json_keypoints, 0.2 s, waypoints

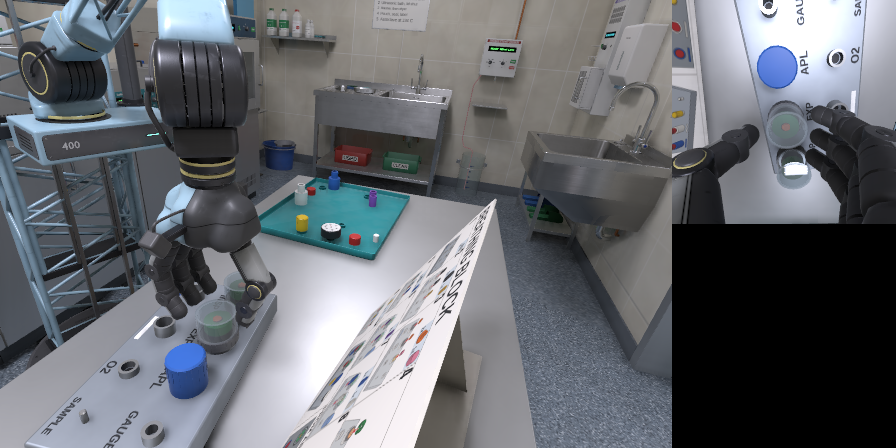R 813 -116 114, -3 1 -100, -96 -28 3, 62, tips 0 -43 176, 30 40 178, 0 43 178, -30 40 178. Base. Camera 1180 -348 439, -55 72 -43, 78 63 6
{"arm": {"points": [817.3, -116.8, 233.9, 852.6, -104.0, 112.8, 774.0, -127.4, 115.2], "thumb": [0.0, -42.7, 175.9], "index": [30.3, 40.1, 177.7], "middle": [0.0, 42.7, 178.2], "ring": [-30.3, 40.1, 177.7]}, "base": [0.0, 0.0, 0.000]}

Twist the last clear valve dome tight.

{"arm": {"points": [814.5, -115.4, 239.6, 844.2, -91.8, 118.8, 779.0, -139.3, 120.5], "thumb": [0.0, -43.9, 175.9], "index": [30.3, 41.0, 177.6], "middle": [0.0, 41.3, 178.2], "ring": [-30.3, 40.0, 177.6]}, "base": [0.1, 0.0, 0.000]}
